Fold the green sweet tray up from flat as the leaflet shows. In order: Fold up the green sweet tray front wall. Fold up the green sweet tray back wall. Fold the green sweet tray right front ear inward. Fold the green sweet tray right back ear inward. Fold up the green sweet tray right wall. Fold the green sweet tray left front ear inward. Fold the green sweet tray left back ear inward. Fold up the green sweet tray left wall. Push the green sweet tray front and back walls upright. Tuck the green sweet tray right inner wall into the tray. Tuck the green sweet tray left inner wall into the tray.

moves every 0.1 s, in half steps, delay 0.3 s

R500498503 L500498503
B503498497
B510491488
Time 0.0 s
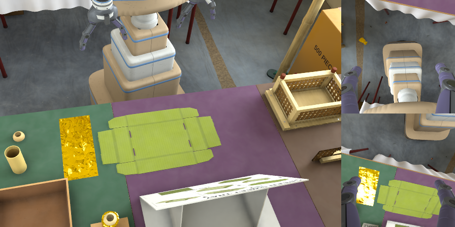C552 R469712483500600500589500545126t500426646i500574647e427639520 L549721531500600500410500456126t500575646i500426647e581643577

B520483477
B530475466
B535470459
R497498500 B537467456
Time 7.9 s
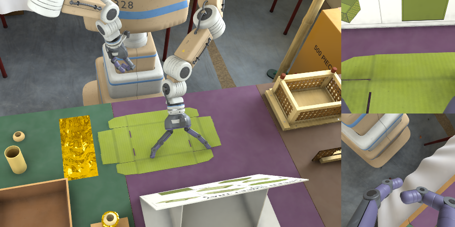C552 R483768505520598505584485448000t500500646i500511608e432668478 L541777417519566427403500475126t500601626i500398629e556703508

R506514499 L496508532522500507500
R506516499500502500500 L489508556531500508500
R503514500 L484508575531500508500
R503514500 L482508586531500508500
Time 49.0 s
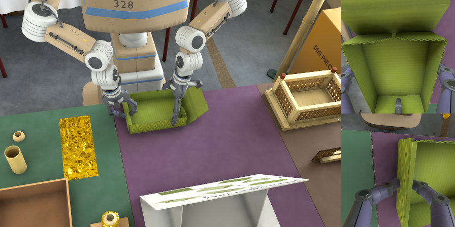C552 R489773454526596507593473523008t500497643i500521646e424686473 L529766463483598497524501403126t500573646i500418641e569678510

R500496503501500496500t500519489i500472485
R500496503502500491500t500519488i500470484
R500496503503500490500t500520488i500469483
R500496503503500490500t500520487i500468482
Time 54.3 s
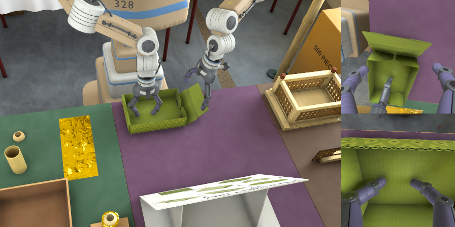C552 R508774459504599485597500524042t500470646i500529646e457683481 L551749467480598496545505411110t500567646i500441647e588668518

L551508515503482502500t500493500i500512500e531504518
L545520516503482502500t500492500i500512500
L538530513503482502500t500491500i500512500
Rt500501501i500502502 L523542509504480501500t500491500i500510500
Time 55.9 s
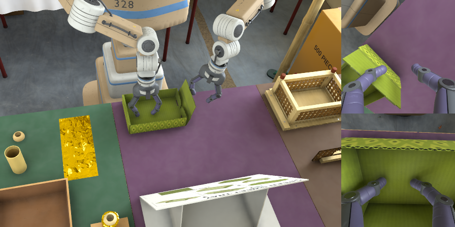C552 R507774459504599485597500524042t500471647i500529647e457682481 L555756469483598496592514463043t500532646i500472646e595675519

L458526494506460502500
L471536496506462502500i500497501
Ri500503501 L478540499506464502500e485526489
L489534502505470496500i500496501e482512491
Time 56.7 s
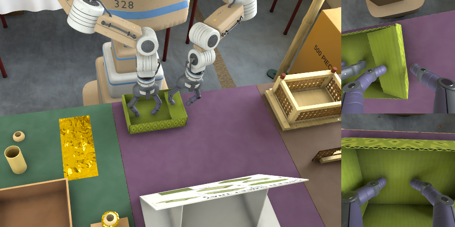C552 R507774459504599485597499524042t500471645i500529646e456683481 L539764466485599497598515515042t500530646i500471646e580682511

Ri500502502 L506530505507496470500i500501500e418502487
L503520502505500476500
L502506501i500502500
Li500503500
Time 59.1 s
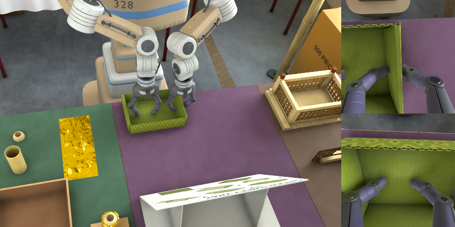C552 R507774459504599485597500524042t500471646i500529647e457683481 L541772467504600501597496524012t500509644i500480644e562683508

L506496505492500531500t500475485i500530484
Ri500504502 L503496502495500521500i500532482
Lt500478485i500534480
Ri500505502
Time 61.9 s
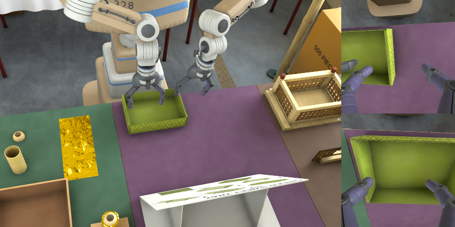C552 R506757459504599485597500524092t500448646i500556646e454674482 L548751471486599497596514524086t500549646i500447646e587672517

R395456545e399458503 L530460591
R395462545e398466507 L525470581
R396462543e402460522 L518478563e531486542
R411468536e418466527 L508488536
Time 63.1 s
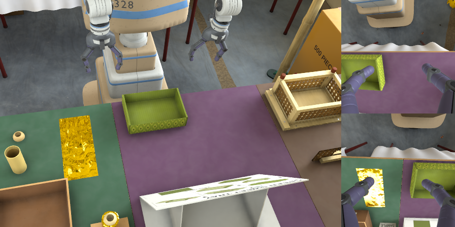C552 R469735475504599485597500524084t500450646i500550647e414649489 L558735497486599497596514524084t500550646i500449646e605656538

hold
R496498502 L498498503
hold
hold
hold
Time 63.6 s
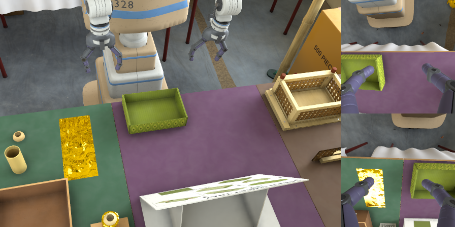C552 R468735475504599485597500524084t500450646i500550647e414649489 L558735497486599497596514524084t500550646i500449646e605656538

hold
hold
hold
hold
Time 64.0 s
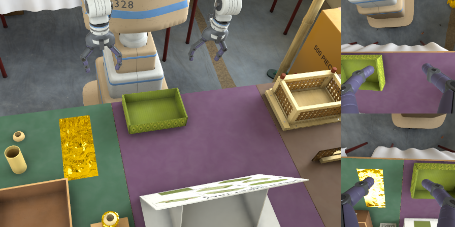C552 R468735475504599485597500524084t500450646i500550647e414649489 L558735497486599497596514524084t500550646i500449646e605656538

hold
hold
hold
hold
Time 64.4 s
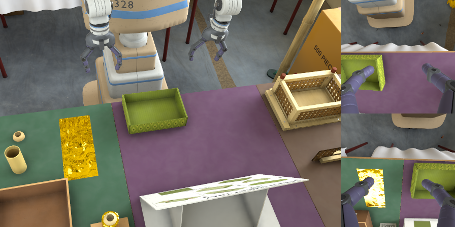C552 R468735475504599485597500524084t500450646i500550647e414649489 L558735497486599497596514524084t500550646i500449646e605656538

hold
hold
hold
hold
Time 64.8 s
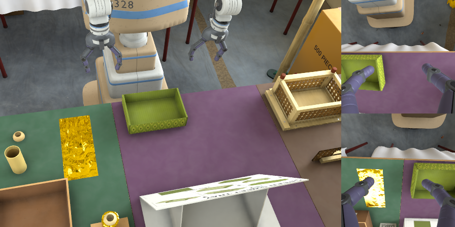C552 R468735475504599485597500524084t500450646i500550647e414649489 L558735497486599497596514524084t500550646i500449646e605656538

done
